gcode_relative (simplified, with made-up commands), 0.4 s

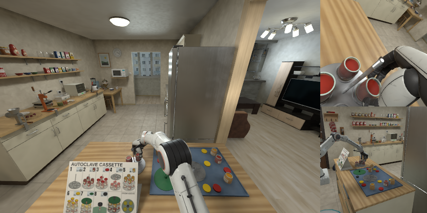R 751 348 74, 0 0 -100, 78 63 0, 45, tips 21 33 176, 34 100 178, 9 99 178, -15 61 80, -31 60 72. Base. Camera 36 158 819, 93 0 -37, 0 -100 0

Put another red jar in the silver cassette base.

G91 G1 X-0.3 Y-0.1 Z-10.3 A0.0 B0.0 C0.0 S46.5
M100 (thumb) -0.9 -25.6 6.0
M100 (index) 1.3 12.7 2.2
M100 (middle) 0.2 14.5 4.2
